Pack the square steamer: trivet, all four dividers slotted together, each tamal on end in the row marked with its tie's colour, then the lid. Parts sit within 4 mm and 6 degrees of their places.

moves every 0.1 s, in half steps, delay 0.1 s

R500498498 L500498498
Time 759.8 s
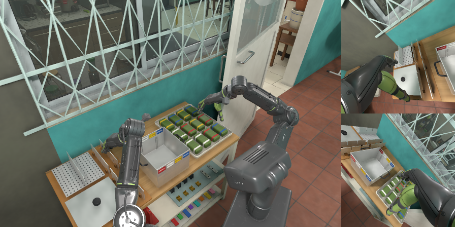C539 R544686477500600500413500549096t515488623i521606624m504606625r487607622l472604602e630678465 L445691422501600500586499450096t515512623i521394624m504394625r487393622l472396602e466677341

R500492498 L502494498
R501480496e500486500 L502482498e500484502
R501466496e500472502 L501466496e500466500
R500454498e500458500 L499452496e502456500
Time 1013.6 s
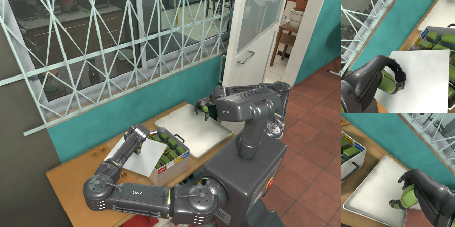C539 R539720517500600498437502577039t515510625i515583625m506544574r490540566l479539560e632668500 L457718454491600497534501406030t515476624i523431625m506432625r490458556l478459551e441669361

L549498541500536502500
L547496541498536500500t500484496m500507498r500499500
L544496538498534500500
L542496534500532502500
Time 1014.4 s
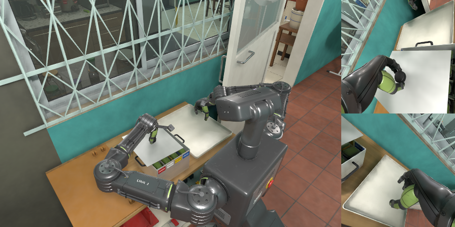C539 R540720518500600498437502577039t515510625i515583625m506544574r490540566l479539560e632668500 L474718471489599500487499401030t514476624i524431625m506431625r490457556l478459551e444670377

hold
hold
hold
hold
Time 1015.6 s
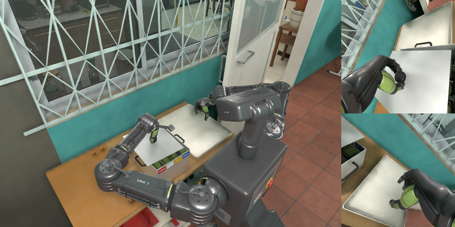C539 R539720517500600498437502577039t515510625i515583625m506544574r490540566l479539560e632668500 L475718471488599501486499401030t514476624i524431625m506431625r490457556l478459551e445670378

L529502506505498503500e507496517
L525504502t502484496i499509498m500508497e506500515
L516506498
L511508494
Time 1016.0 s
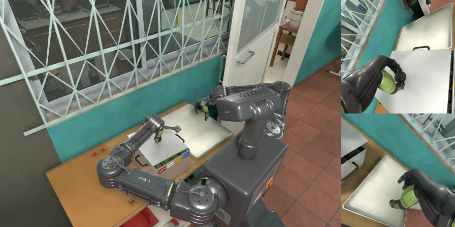C539 R540720518500600498437502577039t515510625i515583625m506544574r490540566l479539560e632668500 L481720473486599503487502401030t514476624i524431625m506431625r490457556l478459551e446670381

L512504496
L512504496
L512502496
L511502494
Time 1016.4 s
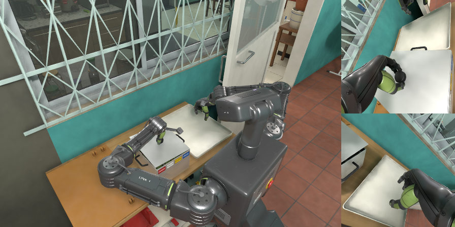C539 R539720517500600498437502577039t515510625i515583625m506544574r490540566l479539560e632668500 L483722472486599503487502401030t515476624i524431626m506432625r490457556l478459551e446671382

L511502494499500496500
L504506497499500492500
L500510498498500490500
L497512496498500488500
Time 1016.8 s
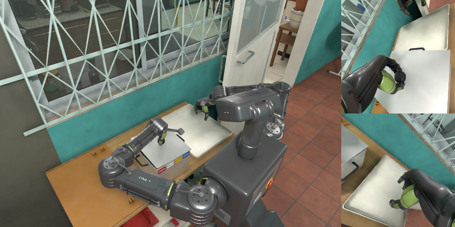C539 R539720518500600498437502577039t515510625i515583625m506544574r490540566l479539560e632668500 L485723472489599503487501401030t514476624i524431625m506432625r490457556l478459551e446672382

L498510498500500488500
L498510498498500490500
L498508498499500494500
L499502496499500496500
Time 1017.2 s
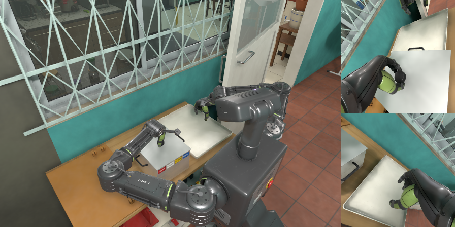C539 R539720517500600498437502577039t515510625i515583625m506544574r490540566l479539560e632668500 L484727472496600502488501401030t514476624i524431626m506432625r490457556l478459551e446675381

L499498496
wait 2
L501500496t502492499i500505499m500504499
Lt500501500i500501500m500501500
Lt500502500i500498500m500498500
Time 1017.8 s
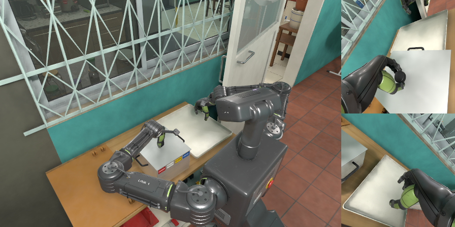C539 R539720518500600498437502577039t515510625i515583625m506544574r490540566l479539560e632668500 L484727472498600501488501401030t514477624i524431626m506431625r490457556l478459551e445676380

Lt500504500i500496500m500496500
Lt500507500i500492500m500492500r500501502l500501501
Lt501505500m500492500r500502504l501502505
Lm500496500r500501503l500501504
Lr500501506l500501503
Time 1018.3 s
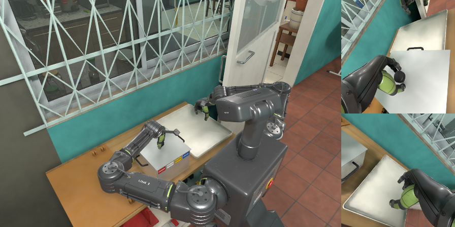C539 R540720517500600498437502577039t515510625i515583625m506544574r490540566l479539560e632668500 L484728472498600501488501401045t514483624i524423626m506423626r490458558l478460552e445676380

L500492498l500500502
L500484498r500501505
L495470493r500500502l501500502
L490456485r500500502
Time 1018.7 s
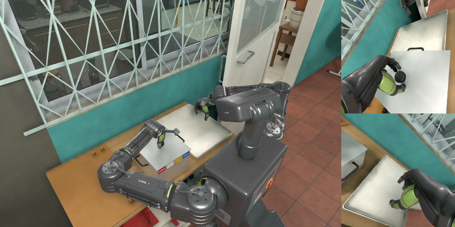C539 R539720518500600498437502577039t515510625i515583625m506544574r490540566l479539560e632668500 L484726472498600501488501401047t515484624i524422626m506422626r490460564l478461556e445676380

L477446471500494500500l500500502
L462446453500488500500l500500502
L446456437500482498500i500501500e482476432
L438470423500476498500e481482414
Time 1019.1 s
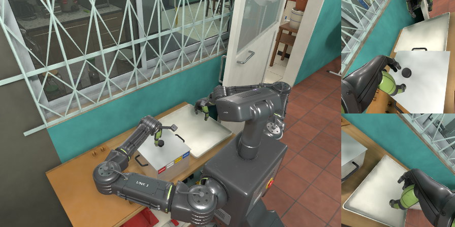C539 R540720518500600498437502577039t515510625i515583625m506544574r490540566l479539560e632668500 L479716467498600501492501400047t515484624i524422626m506422626r490460566l478461558e443671374

L433480417500472498500e486488411
L430484414498472498500e492492408
L430484414498472498500
L430480414498470498500
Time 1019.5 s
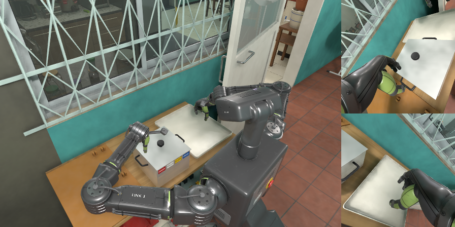C539 R539720517500600497436502577039t515510625i515583625m506544574r490540566l479539560e632668500 L465712449499600500512501401046t515484624i524423626m506422626r490460566l479461559e440668354

L433484417498472498500
L438486425498474498500
L450488439498480498500
L465490457498486500500
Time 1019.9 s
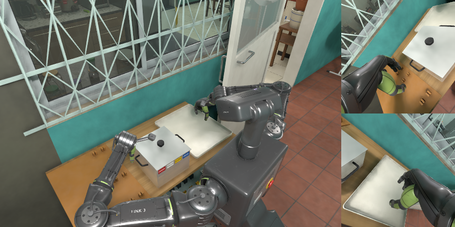C539 R539720517500600498437502577039t515510625i515583625m506544574r490540566l479539560e632668500 L450708432500600500532500405046t515484624i524423626m506422626r490460566l479461559e442668335

L480492477498492500500
L493496491
hold
hold
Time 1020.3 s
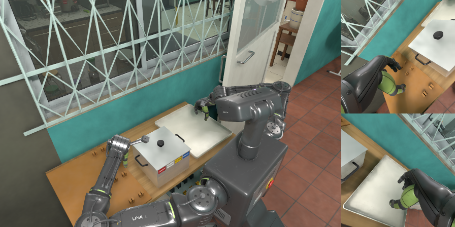C539 R539720517500600498437502577039t515510625i515583625m506544574r490540566l479539560e632668500 L445707426501600498539498408046t515484624i524423626m506422626r490460566l479461559e443669329

hold
L502498498
L502498500
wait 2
L502498498
hold
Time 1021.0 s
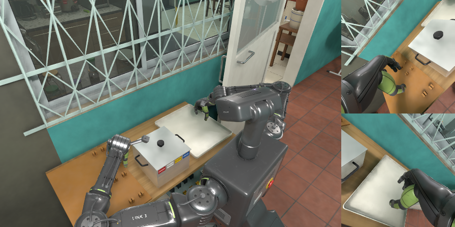C539 R539720517500600498437502577039t515510625i515583625m506544574r490540566l479539560e632668500 L445707426501600498539498408046t515484624i524423626m506422626r490460566l479461559e443668329

hold
hold
hold
hold
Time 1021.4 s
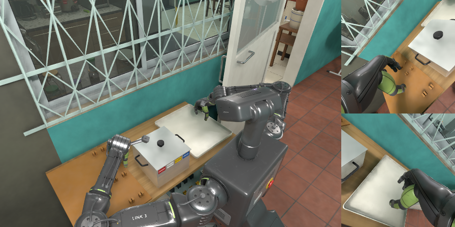C539 R539720517500600498437502577039t515510625i515583625m506544574r490540566l479539560e632668500 L445707426501600498539498408046t515484624i524423626m506422626r490460566l479461559e443668329

hold
hold
hold
hold
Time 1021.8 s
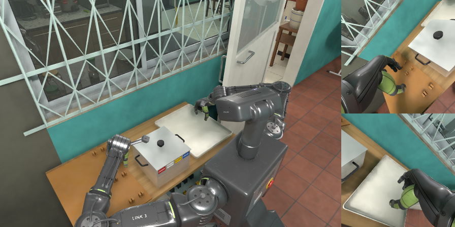C539 R539720517500600498437502577039t515510625i515583625m506544574r490540566l479539560e632668500 L445707426501600498539498408046t515484624i524423626m506422626r490460566l479461559e443669329

done
